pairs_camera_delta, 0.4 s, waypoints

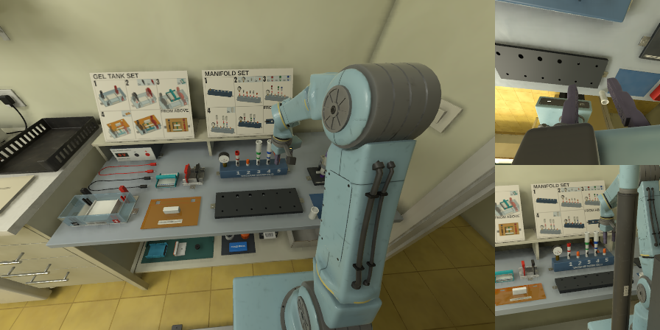R 117 -15 676, 0 72 70, 91 -29 30, 41. Base. Head -4 44. Camera 636, 0 -72 -70

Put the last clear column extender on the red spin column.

position x=+86 y=+115 z=-39 rotation rx=-0.2 ry=+10.8 rz=+10.8 | base forward=+0 left=+0 turn_left=+0.0
